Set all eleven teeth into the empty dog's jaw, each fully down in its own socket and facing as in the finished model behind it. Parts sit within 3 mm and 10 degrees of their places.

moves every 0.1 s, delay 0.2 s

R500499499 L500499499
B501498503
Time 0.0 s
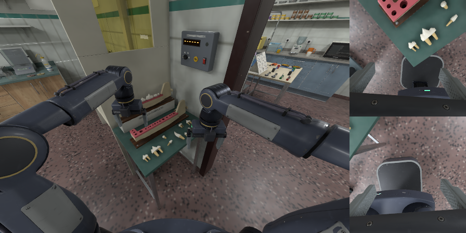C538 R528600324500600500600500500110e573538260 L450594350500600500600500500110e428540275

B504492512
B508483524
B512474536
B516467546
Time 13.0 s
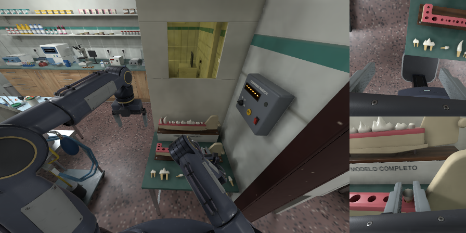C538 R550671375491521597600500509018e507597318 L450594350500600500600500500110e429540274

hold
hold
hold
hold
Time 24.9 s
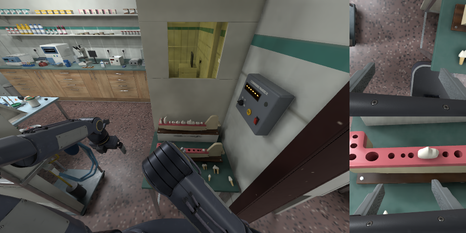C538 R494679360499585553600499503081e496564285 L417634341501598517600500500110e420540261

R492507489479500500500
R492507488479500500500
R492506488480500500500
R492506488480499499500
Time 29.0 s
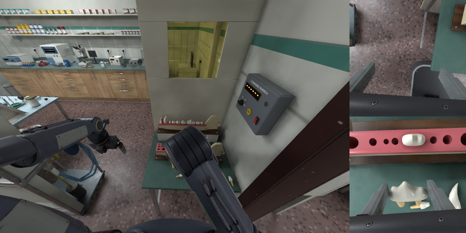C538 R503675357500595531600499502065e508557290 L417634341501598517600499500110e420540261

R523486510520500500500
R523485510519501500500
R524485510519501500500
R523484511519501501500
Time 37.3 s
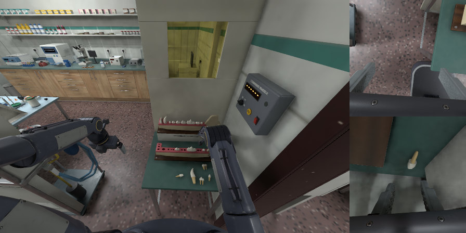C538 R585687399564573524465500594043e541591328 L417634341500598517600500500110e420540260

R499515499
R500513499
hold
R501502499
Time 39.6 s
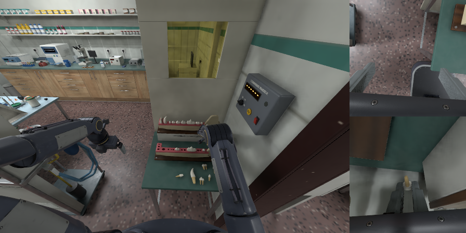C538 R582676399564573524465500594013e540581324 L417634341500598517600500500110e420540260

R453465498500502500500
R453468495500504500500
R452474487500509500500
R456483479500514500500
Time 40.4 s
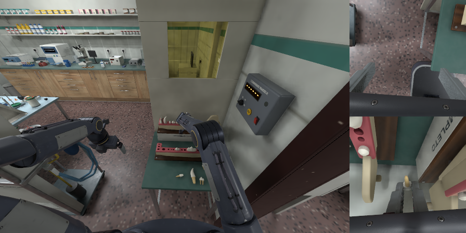C538 R547655390568573510486499599013e524576317 L417634341500598517600500500110e420540261

R476506470500520500500
R476506470500520501500
R476507470500521501500
R476506471500520500500
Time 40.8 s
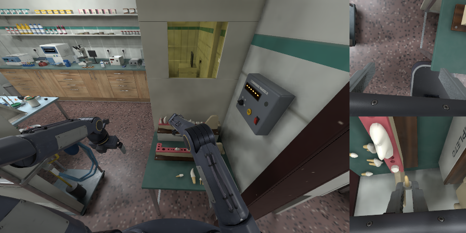C538 R537658378568573490515499599013e518580317 L417634341501598517600500500110e420540260

R476506470499520500500
R476506470499520500500
R475507470500521501500
R474506470500521501500
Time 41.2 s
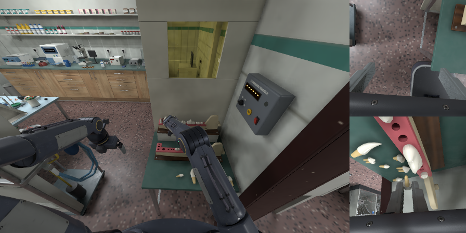C538 R526661366562573471542500591013e515583317 L417634341501598517600500500110e420540260

R474506470500521500500
R474506471500520500500e493503498
R474506472500520500500e494501497
R474506471500520501500e496499498
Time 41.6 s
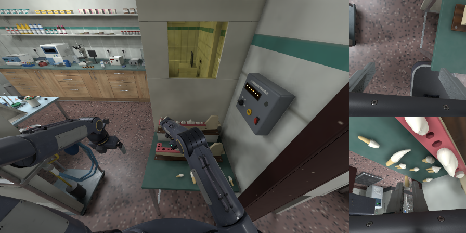C538 R515664354551573455567499574013e513584317 L417634341501598517600500500110e420540260

R474506472500520501500
R474506472500520501500
R472506471500521501500
R473507473500520500500
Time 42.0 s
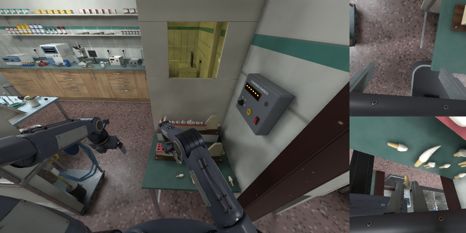C538 R504666343536574442585499552013e512583315 L417634341501598517600500500110e420540261

R474510475500520500500
R475517480500519501500
R482531493500514501500
R492544507500507501500
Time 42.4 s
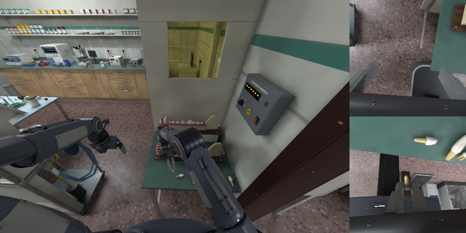C538 R493670332518573435597499526013e511582314 L417634341501598517600500500110e420540261

R499548511
R501542507
R501531503
R501520500500500500513
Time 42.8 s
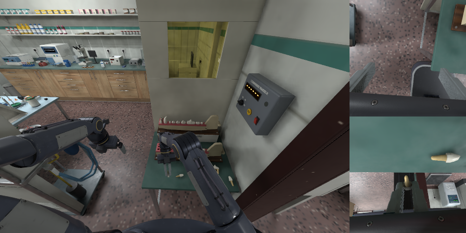C538 R489687334511573433599500516013e510596319 L417634341501598517600500500110e420540260

R501510499
R501503499
hold
hold
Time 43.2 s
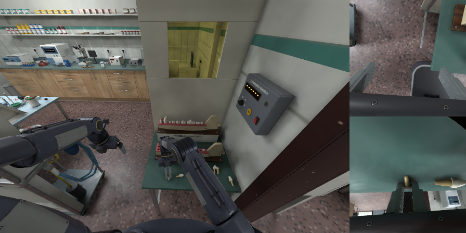C538 R489695335512573432599500516013e510601321 L417634341501598517600500500110e420540260

hold
hold
hold
R500488499
R503478499501500500500
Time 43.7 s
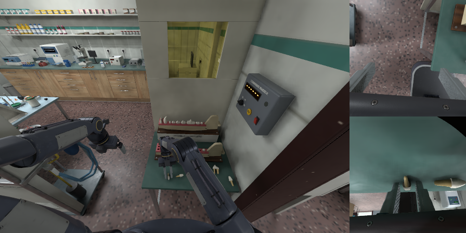C538 R489695335512573433599500517026e509601321 L417634341501598517600500500110e420540261

R518476500505503500500e506466493
R535483501509506500505
R547491502512509500500
R552497503513510499500
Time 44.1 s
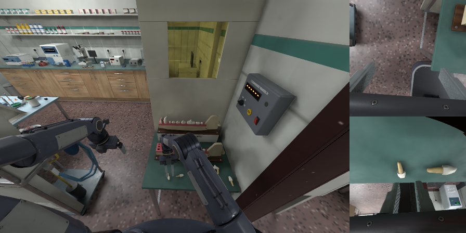C538 R496687335509577437599499512026e512589318 L417634341501598517600499500110e420540261

R553499503514510499500
R553499503514509499497
R554499503514509499500
R555500504514510499500
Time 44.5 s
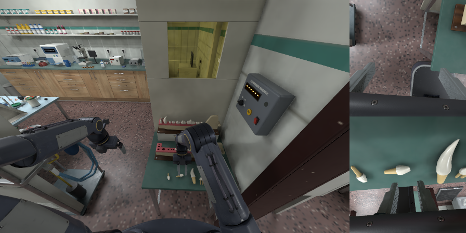C538 R517687336502588452600497498031e524574316 L417634341501598517600499500110e420540261

R554500504514510499500
R555499503514510499500e528482493
R554499503513509499500
R551499503513509499500
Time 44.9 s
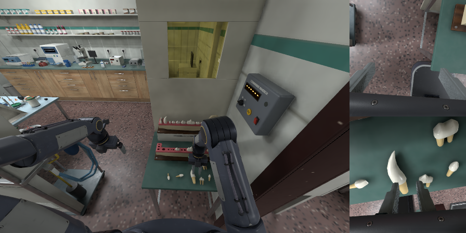C538 R539687338497595470599498483028e536565313 L417634341501598517600499500110e420540261

R542499503511508499500
R530499502508505499500
R517499500504503499500
hold
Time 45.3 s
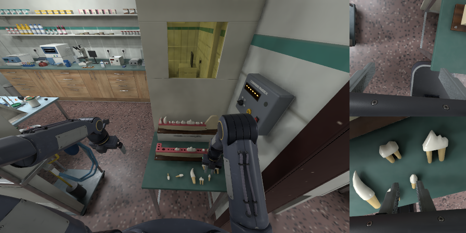C538 R556687340495599486596501472028e547561311 L417634341500598517600500500110e420540261

R501499499
hold
R500501499
R498511498
R496521497
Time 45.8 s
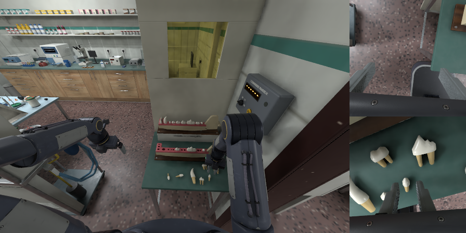C538 R558687340496599487596500471028e548561310 L417634341500598517600500500110e420540261

R496524497
R498519497
R499510498
R500503499
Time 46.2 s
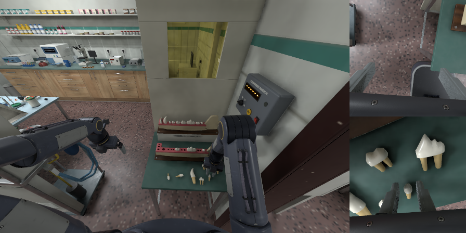C538 R556695339496599487596500471028e548566315 L417634341500598517600500500110e420540261

hold
R500500499500500500482
hold
hold
hold
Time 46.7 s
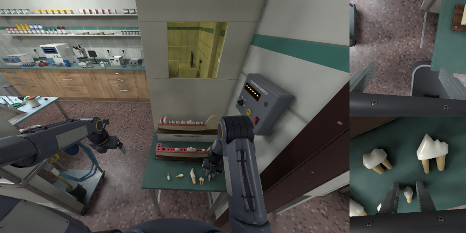C538 R556696339496599487596500471028e548567316 L417634341500598517600500500110e420540261

hold
hold
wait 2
R500486501501499500500
R498473503503498500500
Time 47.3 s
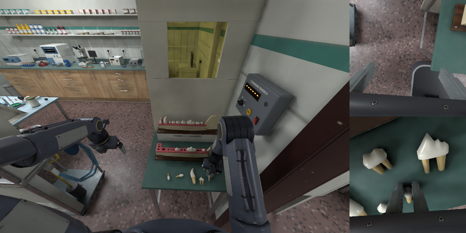C538 R556696339496599487596500471014e548567316 L417634341500598517600500500110e420540261

R490469506507494501500
R482475508511490501500
R476482511514487501500
R475489511514487501500
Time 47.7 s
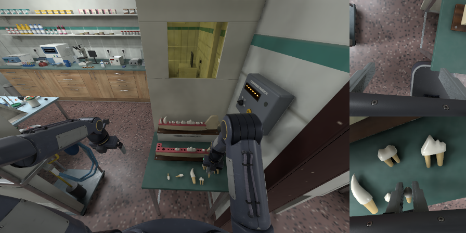C538 R552686342496600495598503479014e547558308 L417634341500598517600500500110e420540261

R475492511514487501500
R475492511515486501500
R475491511515487501500
R474491511515487502500
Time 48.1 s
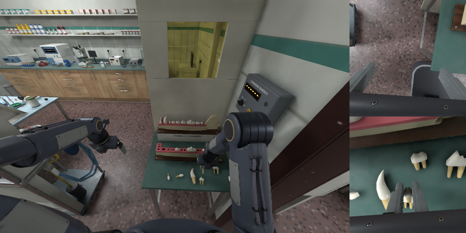C538 R542682346494599515600506499014e547554303 L417634341500598517600500500110e420540261

R473490511516488501500
R472490511516490501500
R469489513518492501500
R468488514519494500500
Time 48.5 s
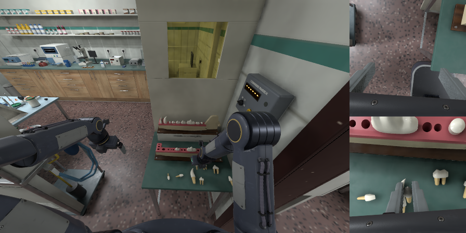C538 R530678351488593535598506518014e547552301 L417634341500598517600500500110e420540261

R467487514519496500500
R467487514519499500500
R468487513519503500500e462506497
R470487513519506501500e456509495
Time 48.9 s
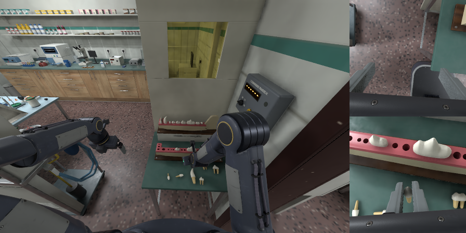C538 R517674357485581557597500524014e537552300 L417634341500598517600500500110e420540261

R472487512519508501500e452511491
R473487512518509501500e449514488
R474487511517511501500e449516485
R476488510516512501500
